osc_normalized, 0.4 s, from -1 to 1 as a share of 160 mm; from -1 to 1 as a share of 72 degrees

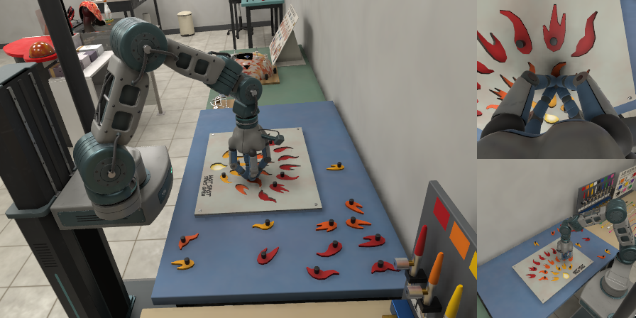R 423 43 38, -1 0 -100, -98 -22 1, 6, tips 0 -13 157, 11 0 157, 0 12 157, -14 0 157. Base. Camera 459 -831 642, -7 84 -53, 100 2 -9

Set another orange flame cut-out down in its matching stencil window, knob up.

[0.000, 0.001, -0.036, 0.000, 0.000, 0.000, 1.00, 0.000, 0.000, 0.000, 0.003, -0.006, 0.001, 0.000, 0.000, 0.000, 0.004, -0.006, 0.005, 0.000, 0.000, 0.000]
